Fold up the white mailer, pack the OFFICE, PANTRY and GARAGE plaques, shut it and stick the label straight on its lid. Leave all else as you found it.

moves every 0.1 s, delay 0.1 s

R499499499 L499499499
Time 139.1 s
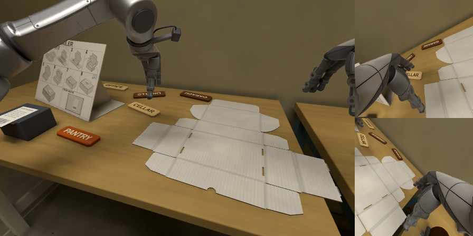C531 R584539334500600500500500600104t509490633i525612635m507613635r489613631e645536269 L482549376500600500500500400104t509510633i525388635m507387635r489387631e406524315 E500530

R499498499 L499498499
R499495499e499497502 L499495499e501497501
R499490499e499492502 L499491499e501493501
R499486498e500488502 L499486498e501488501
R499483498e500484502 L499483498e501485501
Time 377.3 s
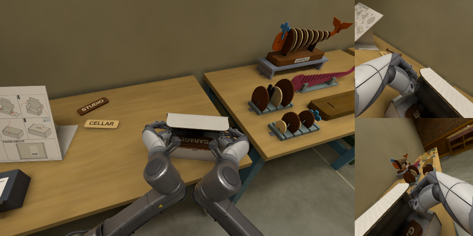C547 R544625345481542589596490525001t517541634i526560637m507555633r489556630e578644237 L489625353543541581586511449000t517461634i524443634m508446635r488453560e429645255 E508546

R496511497t500517493i496483493 Lt500480492
Rt500518493r500499500 L503505500t500480492
R497501501t500518493 Lt500480493
Rt500518493 Lt500480493
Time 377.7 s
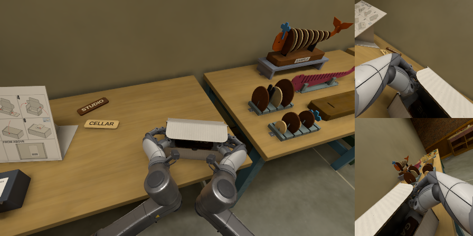C547 R543629343481537591596488525001t517540634i526560637m506554633r489555630e581644230 L489629351544537582585512449001t517461634i524443634m508445635r488453560e424645249 E508546

R498501501498499500500t499515495i497485494 Lt500489496i499506498m499505497
R499501501499502501500t499512495m500501500 Lt500499500i500501500m500501500
R500501501499505502500t499511496i497487495 Lt500501500i500499500m500499500
R501500501499506502500t499510497m500502501 L502503501499502501500
R502500501499506502500t499510497i498489496 Lt500500499i500500499m500499499
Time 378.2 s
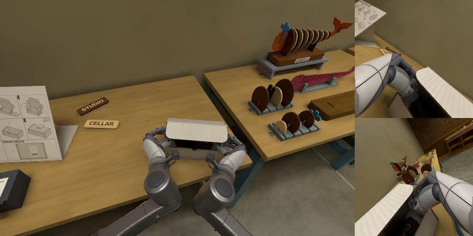C547 R544629343484536592597490521001t517540634i525559636m506554633r489555630e578645231 L490629351544537582585512449004t516463634i525441635m508444635r488453560e424645249 E508546

R502500500499506502500t499509497 L501501500t500501499m500499499
R502500500499505502500t499508497 L499499495t499505500i499498500m500495500
R501501500500503501500t499508497i497489496 L494495487t499508500i500493499m501489500r500502505
Rt499507498 L483491481t498510501i500488500m500485501r501503507e484498487
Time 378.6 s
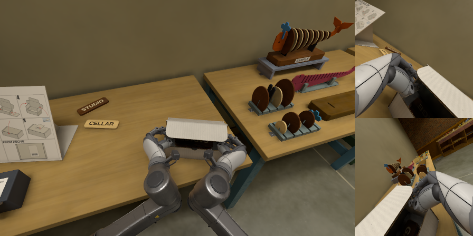C547 R545629343491536593599493512000t517541634i526558636m506556634r489555630e573646231 L490629350545538581584512448009t516464634i525437635m508442635r488453560e424645249 E508546

Rt499507498m500499500 L468487481t498510500i500485499m499485500r501503507e471495484
Rt499508498 L460484485499501502500t498511500i500488500m498487500r500501505e463491486
Rt499509498 L461478492498504506500t498511500i500491501m499489500r500500504e461487497
R500500500t499509498 L471472497497506510500t498511500i501492501m499490500e467487510
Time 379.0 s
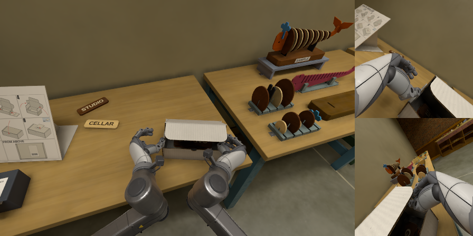C547 R545629344492536593599493511000t517540634i525556635m506556634r489555630e572646231 L478624343545539580584513447039t514477634i525421634m507423635r489456568e413642242 E508546

Rt499507498r500501500 L488468498496508513500t498510500i501491500m500490500e480490524
Rt499508497 L501466498495509514500t499506500e492492535
Rt499507498 L508468497495510515500t500502500i500497500e500493542
Rt499509497 L512471498495510515500t500499500e506493545
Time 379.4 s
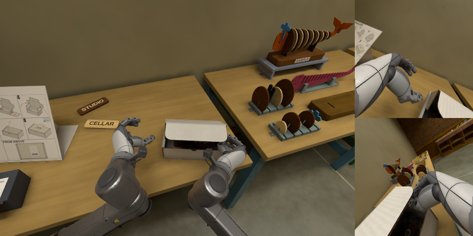C547 R545629344492536593599493511000t517540634i525556635m506556634r489556630e572646231 L471612342546551572574523436063t512489634i526411635m507411635r489456571e403638251 E508546

Rt499509497 L517477500495510515500e519498541
Rt499509497m500499500 L523483501495510515500e531501535
Rt498508498 L529489502495510515500
Rt498509497 L532493503495510515500e533496537
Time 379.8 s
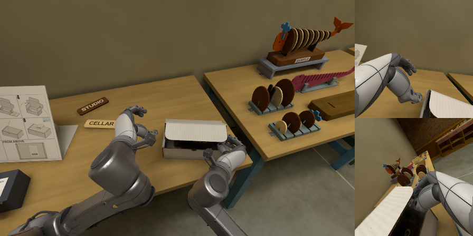C547 R545629344492536593599493511000t517540634i525556635m506556634r489556630e572646231 L478603341543566561557532424063t512489634i526410635m507410635r489456571e410636268 E508546

Rt499506499i499493498r500501501 L533495504495510515500e534494535
Rt499507498 L534496504495510515500e532490536
Rt499508497i498491497 L535496504495510515500e530486537
Rt499506498i498493497r500499500 L534496503495510514500e529484535
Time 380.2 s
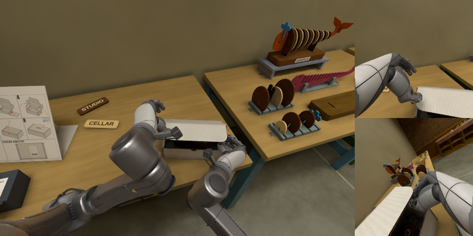C547 R545629344492536593599493511000t517540635i525556636m506555634r489557631e572646231 L491601343535580550537537415062t512489634i526410635m507410635r489456571e424634283 E508546

Rt499507498i498492497 L534497503495510514500e529483532
Rt499509497 L533498504495510515500e529483529
Rt499510497i499492497m500499499r500499499 L533500504494510515500e527483526
Rt499510497 L530505503494510514500
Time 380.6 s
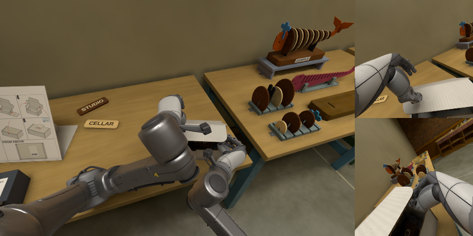C547 R545629344492536593599493511000t517539634i525555636m506555634r489556631e572646231 L506601344522589539516536408062t512489634i526410635m507410635r489456571e437627297 E508546

Rt499510497i498491496m500498499 L526512502495510514500
Rt499510497 L520516502496509513500
Rt499511497 L514516501496507510500
Rt499511497 L508511501497505506500
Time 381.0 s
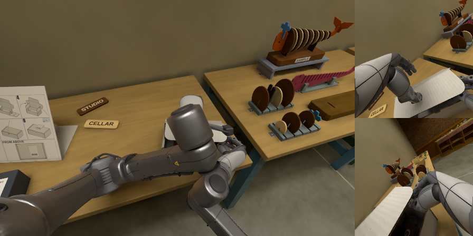C547 R545629343492536593599493511000t517539634i525555635m506555634r489555630e572646231 L516606345507595530496530405062t512489634i526410635m507410635r489456571e444622304 E508546

Rt499510497 L503505500
Rt499510497 L500501499
Rt499510497
Rt499510497
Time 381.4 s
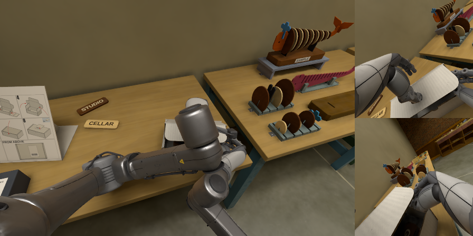C547 R545629343492536593599493511000t517540634i525555635m506555634r489555630e572646231 L518609345503596527490527404062t512488634i526410635m507410635r489456571e445621304 E508546

Rt499506498i499495498m500499499
Rt500501500i500499500m500499500
Rt500499500i500501500m500501500r500501500
hold
Rt500499500i500501500m500502500r500502500
Ri500501500m500502500r500502500
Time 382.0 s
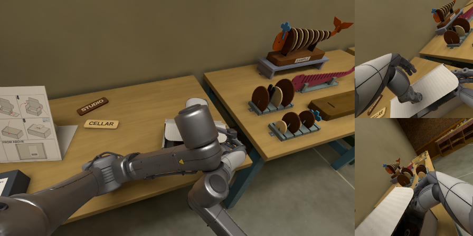C547 R545629343492536593599493511002t516538635i525557636m506556634r489556630e572646231 L518609345503596527490527404062t512488634i526410635m507410635r489456571e445621304 E508546

Rt499496499i500504499m500505500r500505500
Rt499493500i500511500m500510501r500510501
Rt499491500i500513500m500512501r500511501
Rt499492500i500512500m500512501r500511501
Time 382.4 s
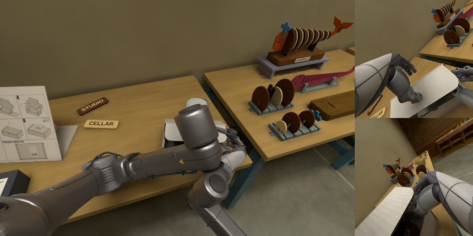C547 R545629343492536593599493511015t516533634i525565635m506564634r489564631e572646231 L518609345503596527490527404062t512488634i526410635m507410635r489456571e445621304 E508546

Rr500508500 Lt500499499
Rt500499500
hold
hold
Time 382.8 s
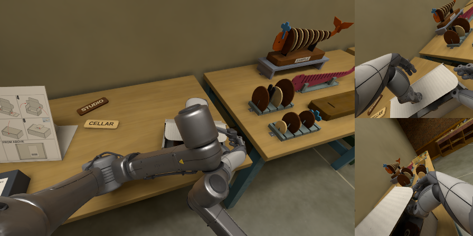C547 R545629343492536593599493511030t515527634i525574635m506573635r489574631e572646231 L518609345503596527490527404061t512487633i526410635m507410635r489456571e445621304 E508546

hold
Lt500501501
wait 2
R500497494
R501493485e504501493 Lt500501500
